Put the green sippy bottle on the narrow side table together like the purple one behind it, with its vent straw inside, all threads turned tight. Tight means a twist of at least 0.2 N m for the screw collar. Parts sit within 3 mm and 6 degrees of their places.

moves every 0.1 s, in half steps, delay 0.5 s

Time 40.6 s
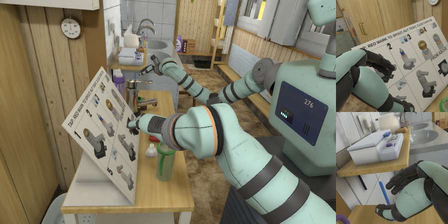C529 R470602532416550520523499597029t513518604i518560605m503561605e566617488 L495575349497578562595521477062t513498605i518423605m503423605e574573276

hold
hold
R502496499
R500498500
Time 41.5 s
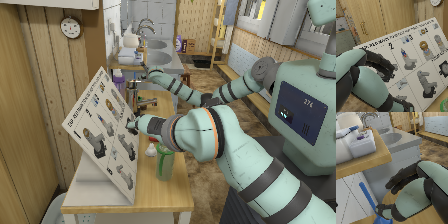C529 R468610538424550542548501587029t513518604i518560605m503561605e558614482 L495575349497578562595521478062t513498605i518423605m503423605e574573275

R482510512i500497500m500499500
R492504505t499500500i500497500m500498500
R497498502t499503500i500494500m500495500
Rt500503500i500494500
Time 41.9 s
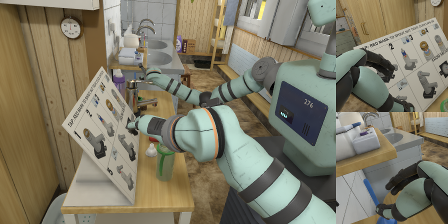C529 R464613541425550542549500587024t513521604i518557606m503557605e554610483 L495575349497578562595521478062t513498605i518423605m503423605e574573275

Rt500504500i500494500m500495500
Rt500504500i500494500m500495500
Ri500494500m500495500
Rt500504500i500494499m500495500
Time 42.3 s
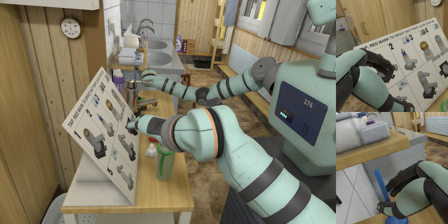C529 R460617543424550542549500587018t513523604i518553606m503555605e551607483 L495575349497578562595521478062t513498605i518423605m503423605e574573275

Rt500504500i500496499m500495500
Rt500501500m500499500
Rt500505499i500496499m500499499
Rt500505498
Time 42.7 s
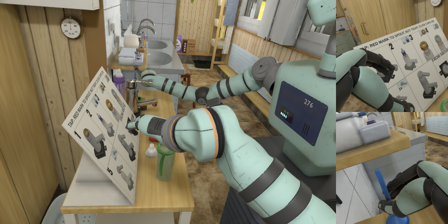C529 R459616543424550542548500587007t513527604i518546606m503549605e551607483 L495575349497578562595521478062t513498605i518423605m503423605e574573275

Rt500507498i500495498m500498499
Rt500505499i499496499
Rt500501500i500499500m500499500
Rt500499500i500502500m500501500
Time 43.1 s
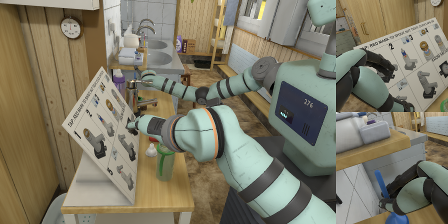C529 R459616543424550542548500587003t513528605i518543606m503545606e551607483 L495575349497578562595521478062t513498605i518423605m503423605e574573275

Rt500498500i500502500m500502500
Rt500498500i500504501m500503500
Rt500498500i500505500m500503500
Rt500495500i500511501m500506500
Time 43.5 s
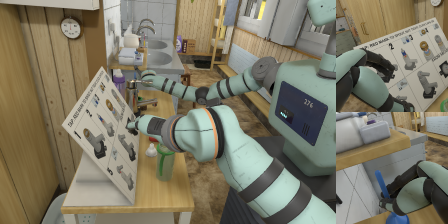C529 R459616543424550542548500587002t513529605i518542605m503545605e551607483 L495575349497578562595521478062t513498605i518423605m503423605e574573275

Rt500497500i500511500
Rt500499500i500511500
Rt500502500i500504499
hold
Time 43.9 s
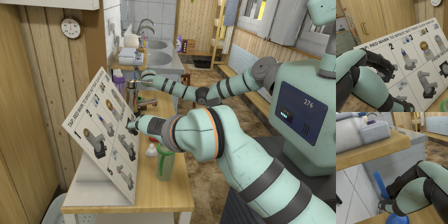C529 R459616543424550542548500587006t513526605i518542606m503547605e551607483 L495575349497578562595521478062t513498604i518423605m503423605e574573275

R506496498
hold
R505496497
Rt500505500i500497500m500497500
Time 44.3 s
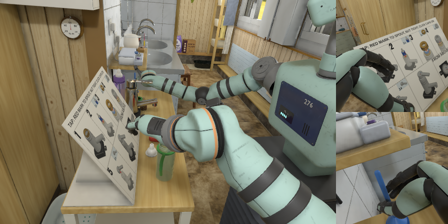C529 R459616543424550542548500587017t513523605i518554606m503553605e551607483 L495575349497578562595521478062t513498605i518423605m503423605e574573275

Rt500507500i500495500m500495500
R504498500i500495500m500495500
Rt500506500i500495500m500495500
Rt500506500i500495500m500495500
